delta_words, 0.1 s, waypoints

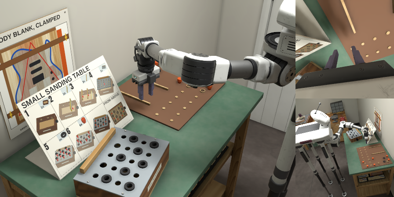R -10 803 1194, -1 100 -1, 76 1 65, 43. Base. Camera 1758, 0 57 82, 100 0 0

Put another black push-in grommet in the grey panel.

R right 5 down 2 away 31 cw 3 B499500500
